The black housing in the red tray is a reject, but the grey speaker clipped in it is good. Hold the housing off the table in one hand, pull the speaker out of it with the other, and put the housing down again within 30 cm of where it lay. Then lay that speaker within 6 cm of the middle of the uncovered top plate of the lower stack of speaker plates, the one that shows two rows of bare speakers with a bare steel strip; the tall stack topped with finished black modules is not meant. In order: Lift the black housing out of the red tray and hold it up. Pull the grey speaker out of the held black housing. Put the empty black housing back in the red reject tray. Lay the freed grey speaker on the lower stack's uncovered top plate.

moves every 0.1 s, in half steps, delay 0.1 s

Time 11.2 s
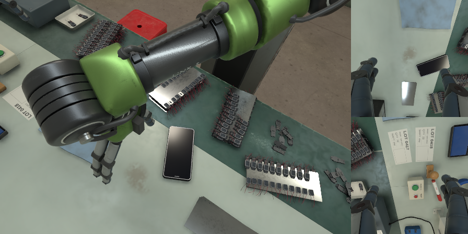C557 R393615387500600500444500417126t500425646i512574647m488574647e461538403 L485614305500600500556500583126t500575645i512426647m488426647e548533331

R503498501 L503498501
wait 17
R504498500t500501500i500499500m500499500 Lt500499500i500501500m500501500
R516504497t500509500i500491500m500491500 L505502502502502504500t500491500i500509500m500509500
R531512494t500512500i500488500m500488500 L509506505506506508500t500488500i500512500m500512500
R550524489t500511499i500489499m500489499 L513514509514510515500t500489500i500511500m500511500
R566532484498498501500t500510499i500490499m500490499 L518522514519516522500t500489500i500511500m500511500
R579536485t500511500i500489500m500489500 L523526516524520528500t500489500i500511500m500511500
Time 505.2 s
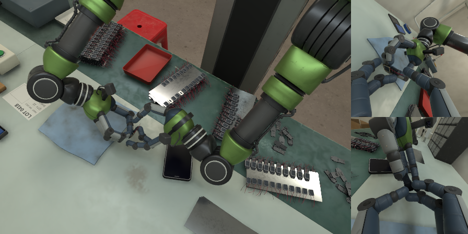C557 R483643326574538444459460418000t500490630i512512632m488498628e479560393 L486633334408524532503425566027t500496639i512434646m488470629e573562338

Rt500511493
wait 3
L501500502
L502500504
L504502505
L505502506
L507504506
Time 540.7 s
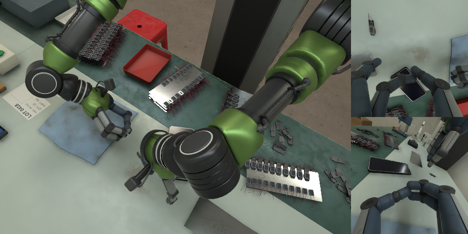C557 R482641326574534443463450422000t500494630i512504631m488504630e481561396 L499633298489599503430490571023t500511646i512434646m488507633e579564343

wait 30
R501496502496498502500 L506502490500496500500
R498492501491496504500t500499500i500502500m500502500 L512506474501490497500
R495486503481494507500t500493500i500508500m500508500 L520510449499480494500
R492480502476492509500t500488500i500512500m500512500 L527514425498470492500
R493478503469490510500t500488500i500512500m500512500 L532518409498464490500
R490474502466490512500 L536520399498460490500
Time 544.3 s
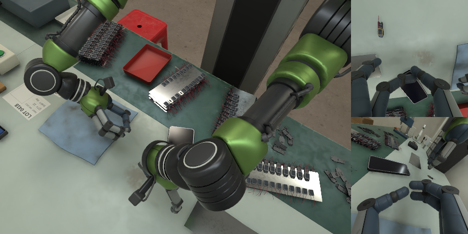C557 R481638326575532442468441426009t500486630i512512631m488512630e483562398 L502635289492600502422492563023t500511646i512434646m488507633e578563339

R490474502464490513500t500497500 L536518399498460487500
R490474502462490514500 L535518401498462487500
R488474503462488514500 L528514418498468490500
R488476503460488514500 L524512438497476493500
R488480503460488514500 L514506465498486496500
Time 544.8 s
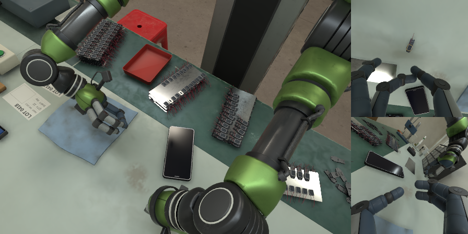C557 R479633327577523441478422441020t500481630i512518631m488518630e485563402 L509639271499600501409499541023t500511646i512434646m488507633e574561330

R488482503459486515500
R486484502459486515500 L505500496
R486484502456486514500
R486486502456488514500
R487486502457488516500
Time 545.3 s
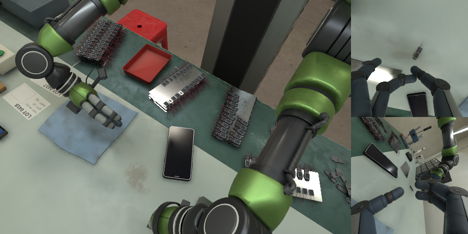C557 R476630327581514443491407464020t500481630i512518631m488518630e485563404 L510640267500600500407500537023t500511646i512434646m488507633e574560329

R487486502459488515500
R487486502459486515500
R487484502459486515500
R486484502459486515500
R486484502459488515500
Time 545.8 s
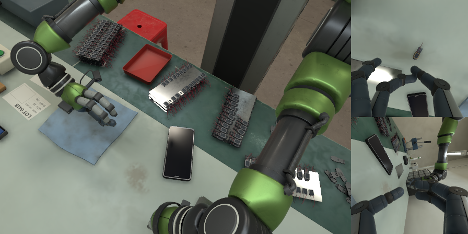C557 R473627327585507448503400492020t500481630i512518631m488518630e484563404 L510640267500600500407500537023t500511646i512434646m488507633e574560329

R486486502458488513500
R488486503460488514500
R490488502462490514500
R492490502469492510500
R494492501477494508500
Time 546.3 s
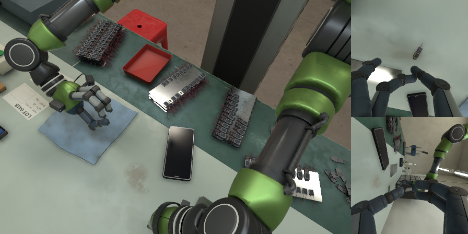C557 R471625327589501454512403520020t500481630i512518631m488518630e482563403 L510640267500600500407500537023t500511646i512434646m488507633e574560329

hold
hold
hold
hold
Lt500513500i500519499m500482507
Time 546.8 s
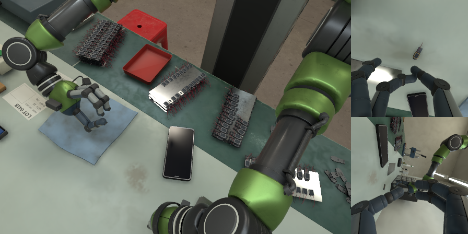C557 R470624327590500456514405527020t500481630i512518631m488518630e481563403 L510640267500600500407500537023t500511646i512434646m488507633e574560329

Lt500537501i500512501m500449514
Lt500540501i500502500m500442513
Lt500539500i500490500m500451507
Lt500531499i500485501m500463501
Lm500478499
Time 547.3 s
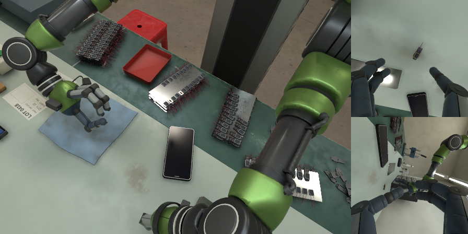C557 R470624327590500456514405527020t500481630i512518631m488518630e481563403 L510640267500600500407500537107t500562648i512436647m488441649e574560329

Li500494500m500488498
Lt500506499i500495499m500493498
Lt500504499
Li500496499
Rt500493506i500506506m500507506
Rt500475516i500523516m500524516
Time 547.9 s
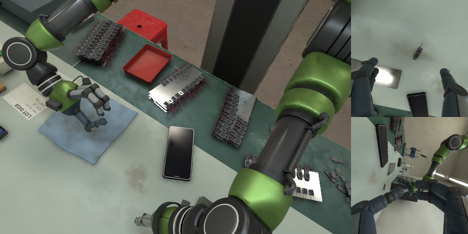C557 R470624327590500456514405527020t500481630i512518631m488518631e481563403 L510640267500600500407500537126t500575646i512427647m488427647e574560329

Rt500457517i500543517m500543517
R501498502t500456509i500547508m500546508
Rt500472501m500531500
Rt500484497i500515497m500516497
Rt500493498m500506499
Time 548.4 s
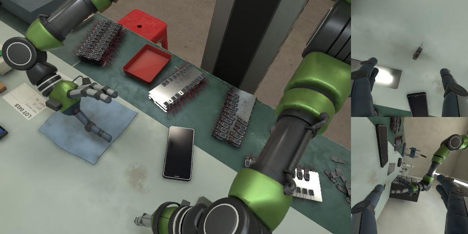C557 R470624327590500456514405527123t500430647i512571648m488570647e481563403 L510640267500600500407500537126t500575646i512426647m488427647e574560329

hold
Rt500504500i500496500m500495500 Lt500496500i500504500m500504500
Rt500512500i500488500m500488500 L501508502t500488500i500512500m500512500
Rt500512500i500488500m500488500 L501516502i500512500
Rt500510500i500489500m500489500 L501524502t500490499i500511499m500510499
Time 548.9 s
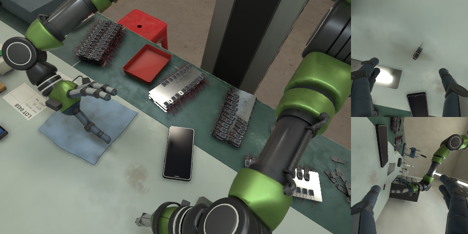C557 R470624328590500456514405527114t500434646i512564647m488565647e481563403 L510640267500600500407500537115t500567646i512435647m488435647e574560329

Rt500511500i500489500m500489500 L503528501t500490500i500511500m500510500
Rt500511500i500489500m500489500 L503532501t500489500i500512500m500511500
Rt500510500i500489500m500489500 L503532501t500488500i500512500m500512500
Rt500510500i500489500m500489500 L500532500t500489500i500512497m500511498
Rt500510500i500489500m500488500 L501528502t500489494i500512491m500511492
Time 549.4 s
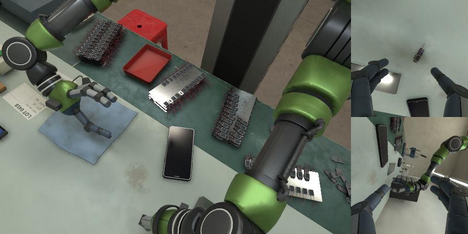C557 R470624328590500456514405527082t500450646i512548647m488549647e481563403 L510646267500600500407500537081t500550646i512453646m488452647e572559327

Rt500511500i500488500m500488500 L501520502t500489490i500513485m500512487
Rt500511500i500488500m500488500 Lt500487485i500511488m500512487
Rt500512500i500488500m500488500 Lt500489489i500510493m500511492
Rt500512500i500488500m500488500 Lt500489493i500510497m500511496
Rt500513500i500487500m500487500 Lt500490498i500506499m500509499
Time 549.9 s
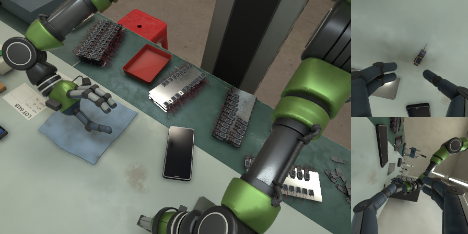C557 R470624328590500456514405527047t500467646i512530647m488531647e481563403 L510650267500600500407500537043t500531631i512472631m488471632e572558326

Rt500513500i500488500m500488500 Lt500494499i500505499m500506499
Rt500509497i500494498m500494498 Lt500495500i500505500m500505500
Rt500504499i500497499m500497499 Lt500498499i500502500m500502499
Rt500508497i500494498m500494498 Lt500491496i500506498m500506497
Rt500516494i500487496m500487496 Lt500498499i500502499m500502499
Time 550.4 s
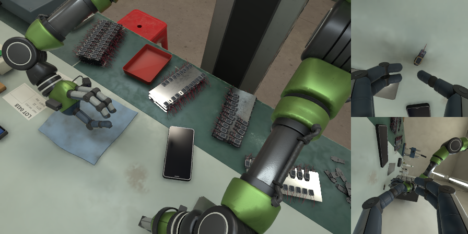C557 R470624328590500456514405527020t500481645i512518646m488518646e481563403 L510650267500600500407500537026t500522629i512479630m488480630e572558326

Rt500502500i500499500m500499500 Lt500493497i500506498m500506498
Rt500507498i500494499m500494499 Lt500502502i500499501m500498501
Rt500491504i500506503m500506503
Ri500505502 Lm500497502
Lt500502501
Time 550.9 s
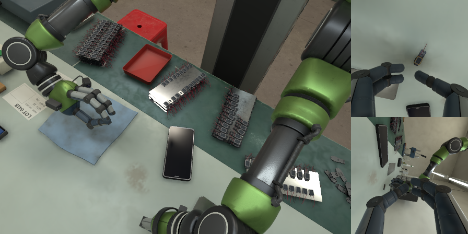C557 R470624328590500456514405527008t500487644i512513645m488513645e481563403 L510650267500600500407500537021t500519629i512481630m488481630e572558326

hold
hold
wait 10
L498500501500502500500
L492504502500504500500
L487506502500508500500
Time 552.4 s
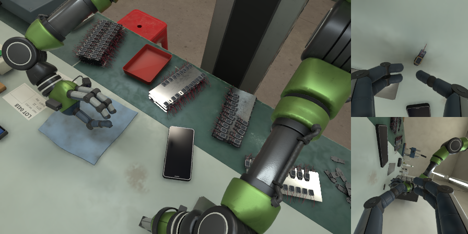C557 R470624328590500456514405527017t500482645i512516646m488516647e481563403 L510650267500600500408500538023t500521629i512481630m488481631e571558325

L486510504500510500500
L486510504500510500500
L486510504500510500500
L486512504500510500500
L488512503500510500500
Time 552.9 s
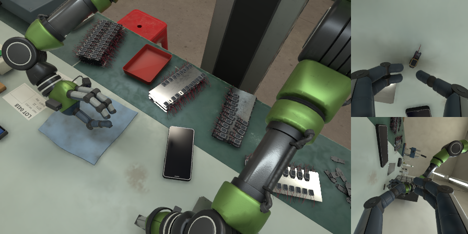C557 R470624327590500456514405527017t500482645i512516646m488516647e481563403 L507652268500600500410500544023t500521629i512481630m488481631e568556322

L492516502
L496516502
L498512501
hold
hold
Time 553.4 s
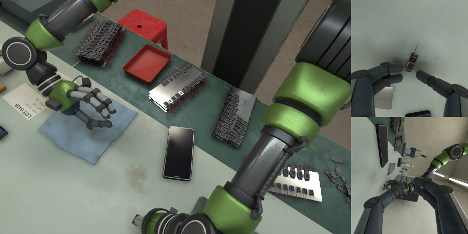C557 R470624327590500456514405527017t500482645i512516646m488516647e481563403 L505655268500600500412500547023t500521629i512481630m488481631e565553318

hold
L503498501
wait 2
L503502501
L503506501
L503510501
L503510501
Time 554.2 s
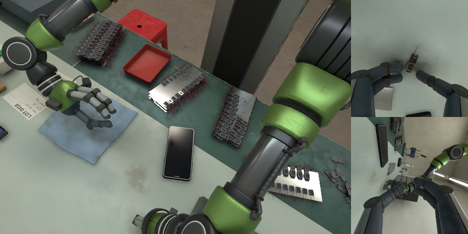C557 R470624328590500456514405527017t500482645i512516646m488516647e481563403 L506656268500600500412500547023t500521629i512481630m488481631e564553317

L504508503
hold
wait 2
Lt500501502
hold
hold
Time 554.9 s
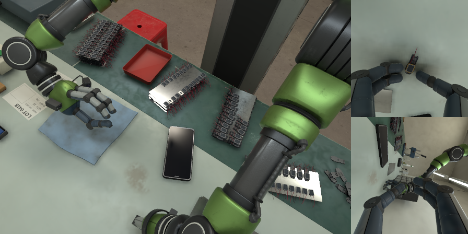C557 R470624328590500456514405527017t500482645i512516646m488516647e481563403 L505657268500600500412500547022t500520629i512481630m488481631e564552317

L504502503
L504500503
Lt500502502
hold
Lt500502502
L504502503
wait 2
Lt500496501i500504501m500504500
Lt500495500m500505500
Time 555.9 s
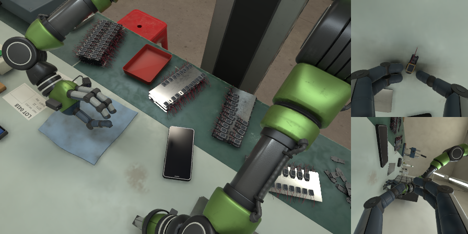C557 R470624328590500456514405527017t500482645i512516646m488516647e481563403 L505657268500600500412500547023t500520630i512481630m488481631e564552317

Lt500495500i500505500m500505500
Lt500495500i500505500m500505500
Lt500495500i500505500m500505500
Lt500495500i500505500m500505500
Lt500500501i500501500m500505500
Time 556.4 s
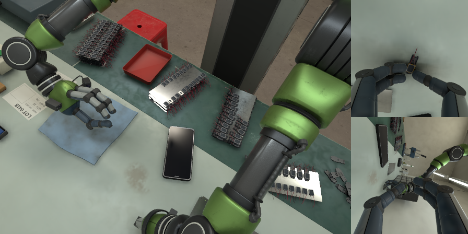C557 R470624328590500456514405527017t500482645i512516646m488516647e481563403 L505657268500600500412500547008t500512629i512487631m488488631e564552317

Lm500505500
Lm500505500
Lt500498499i500503498m500500499
Lt500496498i500504497m500500498
Li500504498
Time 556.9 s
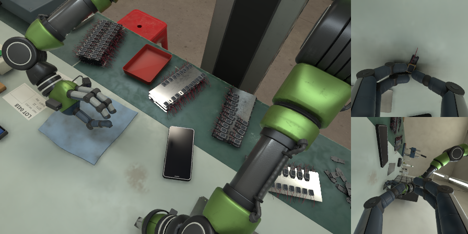C557 R470624328590500456514405527017t500482645i512516646m488516647e481563403 L505657268500600500412500547004t500512629i512487631m488494629e564552317

hold
Lt500497499i500505498
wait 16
L504498503
L504496503
L504494503
L504492503
L502488504
L501484502
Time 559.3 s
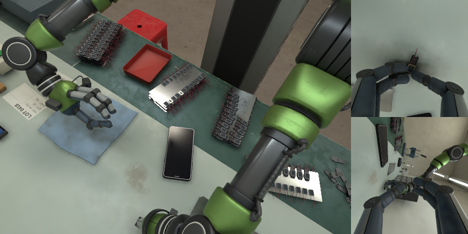C557 R470624327590500456514405527017t500482645i512516646m488516647e481563403 L506656268500600500412500547004t500511629i512487632m488494629e565553318

L501480502
L503478501
L503476501
L503476501
L501480502
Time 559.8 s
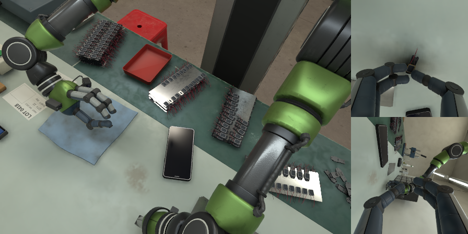C557 R470624328590500456514405527017t500482645i512516646m488516647e481563403 L506653268500600500412500547004t500511629i512487632m488494629e567555321

hold
hold
hold
hold
R502510495 L500498504498504501500
R499520489 L497498508498506501500
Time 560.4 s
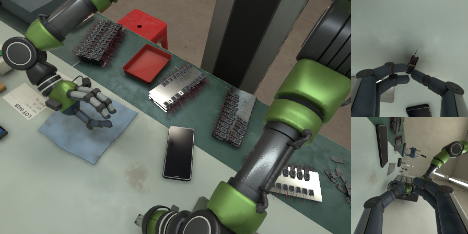C557 R470624327590500456514405527017t500482645i512516646m488516647e481562403 L506651268500600500412500547004t500511629i512487632m488494629e567556322

R499532485502500499500 L492496515497512499500
R498538481 L487496519496518500500
R499542479504500498500 L482494526495524498500
R498542477 L479492530493526499500
R499538479504500498500 L478490533493528499500
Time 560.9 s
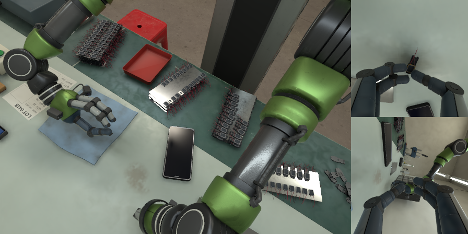C557 R469631324590500456513404526017t500482645i512516646m488516647e472558394 L503650271501600498417502556004t500511629i512487632m488494629e566556324

R499530485e410432417 L479492534493530499500
R503518492503500501500e427440435 L479492534493530499500
L477492535494532501500
L477492535494530501500
L477492535493532499500
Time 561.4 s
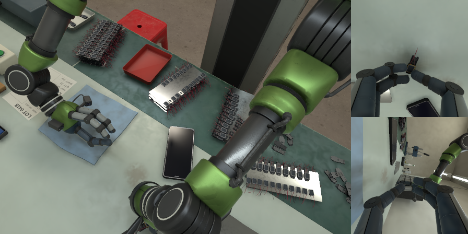C557 R469636321590500456512404525017t500482645i512516646m488516647e460549383 L498649277500600492430505571004t500511629i512487632m488494629e565557327

L477492535495530498500
L477492535495530498500
L479492534493530499500
L479492534493530499500
L481492535493532499500
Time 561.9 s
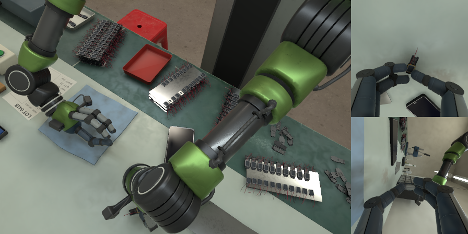C557 R469636321590500456512404525017t500482645i512516646m488516647e460549383 L494648284499599488446510584004t500511629i512487632m488494629e563557330

L481490535493532499500
L484488536493532499500
L488486539493530499500
L492484539493530499500
L497482541493530499500
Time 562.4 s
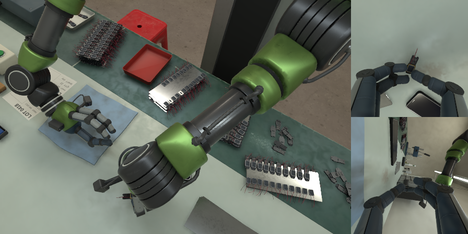C557 R469636321590500456512404525017t500482645i512516646m488516647e460549383 L490646291497599483465515593004t500511629i512487632m488494629e562558333

L500482542493530499500
L503480543495530498500
L503480543495530498500
L503480543495532498500
L502480541493532499500
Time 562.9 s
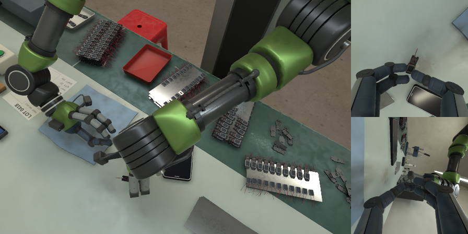C557 R469636321590500456512404525017t500482645i512516646m488516647e460549383 L489642299494598480485519597004t500511629i512487632m488494629e565560339

L503480543493532499500
L503480543493530499500
L502480541493530499500
L503482539495528498500
L503484534496524500500
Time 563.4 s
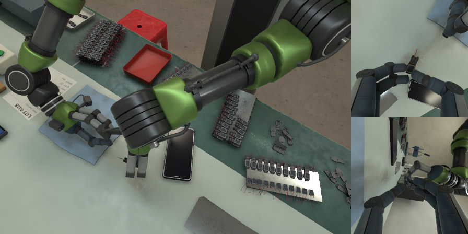C557 R469636321590500456512404525017t500482645i512516646m488516647e460549383 L489639307490597477506524597004t500511629i512487632m488494629e568562343

L502486528496518500500
L503490521497514499500
L502492513
hold
L502498504500502500500
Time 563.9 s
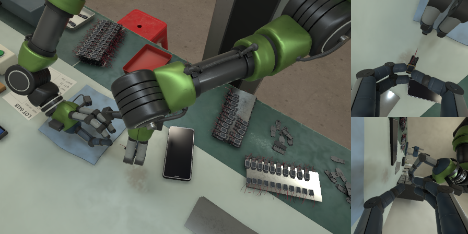C557 R469636321590500456512404525017t500482645i512516646m488516647e460549383 L489636311488596476517526595004t500511629i512487632m488494629e570562345

hold
hold
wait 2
R507498497500500504500e534530524
R513496494497500508500e567552548 L502498499498500501500
R520492491497500512500e586562559
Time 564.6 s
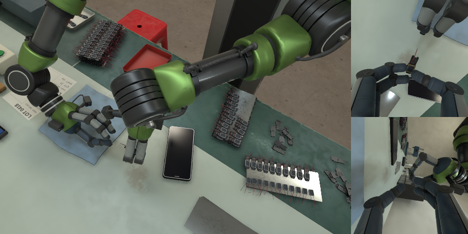C557 R469636321590501456514404525017t500482645i512516646m488516647e464552386 L489636311488596476518526595004t500511629i512487632m488494629e570562345

R526488490496500515500 L503498501
R530488488496500515500
R529490486495500513500
R529494486496500511500
R528496484
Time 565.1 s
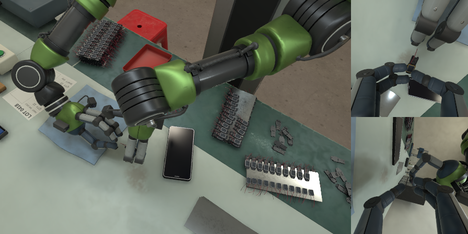C557 R474635318589509456523407527017t500482645i512516646m488516647e478560395 L489636311488596475517527595004t500511629i512487632m488494629e570563345

R529500486
R531502485
R530502488
R527502487
hold
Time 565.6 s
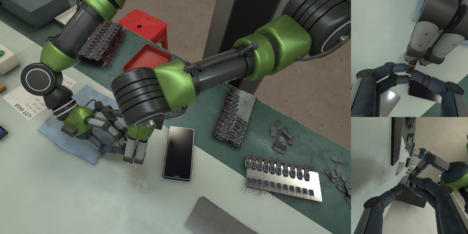C557 R480635315589510456524407528017t500482645i512516646m488516647e481561396 L489636311488596475517527595004t500511629i512487632m488494629e570563345

R511500495
hold
hold
hold
Rt500504500i500496500m500496500
R504498503t500505500m500495500
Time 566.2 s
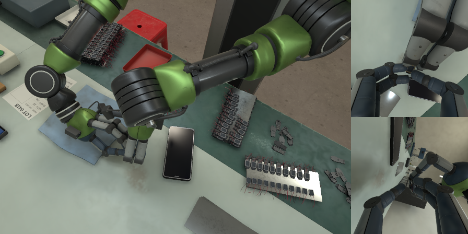C557 R481635315589510456524407528016t500483645i512516646m488516647e481561396 L489636311488596475517527595004t500511629i512487632m488494629e570563345

Rt500505500i500495500m500495500
Rt500505500i500495500m500495500
R503498501t500505500i500495500m500495500
Rt500505500i500495500m500495500
Rt500505500i500495500m500495500
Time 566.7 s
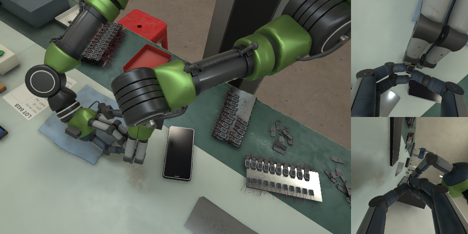C557 R481635315589510456524407528000t500491645i512509647m488508647e482561396 L489636311488596475517527595004t500511629i512487632m488494629e570563345

Rt500501500i500499500m500499500
Rt500503498i500497498m500498498
Rt500504497i500496498m500497498
Rt500502499i500498499m500499499
Rt500502499i500497499
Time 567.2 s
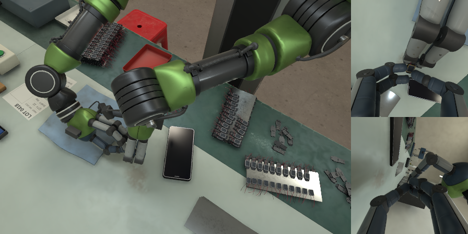C557 R481635315589510456524407528000t500492645i512508647m488506646e482561396 L489636311488596475517527595004t500512629i512487632m488494629e570563345

Rt500503499m500499500
Ri500496498m500498499
Rt500504498
hold
hold
hold
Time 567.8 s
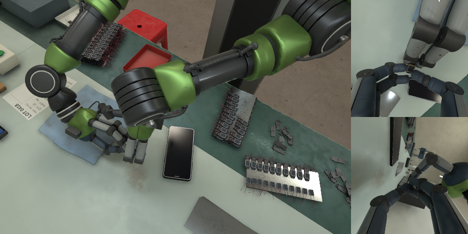C557 R481635315589510456524407528000t500493645i512508646m488505646e482561396 L489636311488596475517527595004t500512629i512487631m488494629e570563345

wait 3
Lt500498499i500502499
Lt500500499i500501500
Lt500502500i500498500m500498500
Lt500503500i500497500m500497500
Lt500505500i500495500m500494500
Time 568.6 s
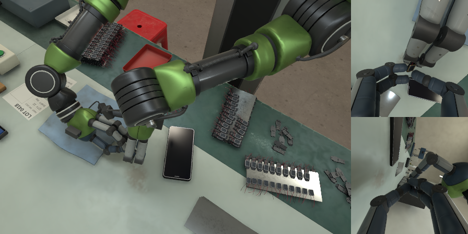C557 R481635315589510456524407528000t500494644i512507646m488505645e482561396 L489636311488596475517527595007t500513629i512486631m488492629e570563345

Ri500497499 Lt500507500i500494499m500490501
Li500496499m500491501
Lm500494501
Lm500497501
hold
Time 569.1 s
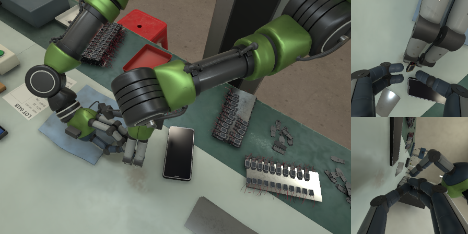C557 R481635315589510456524407528000t500494644i512507646m488505645e482561396 L489636311488596475517527595022t500520629i512481631m488482631e570563345

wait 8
L507492501
L515486499
L521482499
L526480499
L526480499
L524480500
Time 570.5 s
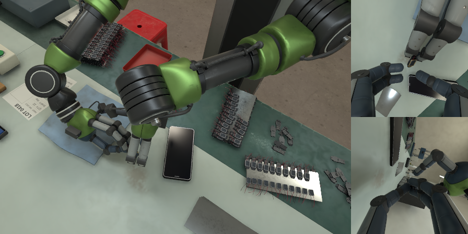C557 R481635315589510456524407528000t500494644i512507646m488505645e482561396 L492634311488596475517527595022t500520629i512481631m488482631e573564346

L518486500
hold
L504496500
hold
hold
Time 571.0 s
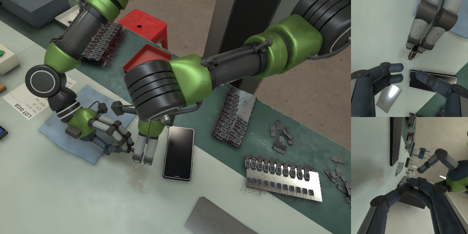C557 R481635315589510456524407528000t500494644i512507646m488505645e482561396 L495632311488596475517527595022t500520629i512481631m488482631e575564347

hold
L509494496
L519486489
L533478480
L543470473
L551464467
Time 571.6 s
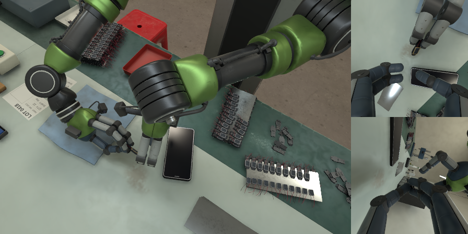C557 R481635315589510456524407528000t500494644i512507646m488505645e482561396 L498629308488596475518527595022t500520629i512481631m488482631e577564348

L553464466
L545468470
L538474478
hold
L513490494
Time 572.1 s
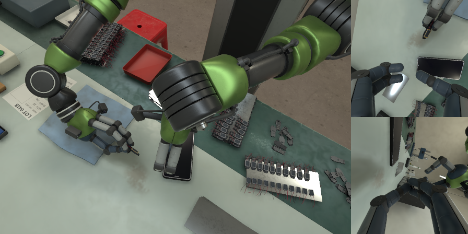C557 R481635315589510456524407528000t500494644i512507646m488505645e482561396 L506623303488596475517527595022t500520629i512481631m488482631e582565349

L505496497
hold
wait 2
Lt500502502i500498502m500497502
Lt500514512i500487511m500486511
Lt500534518i500467517m500466517
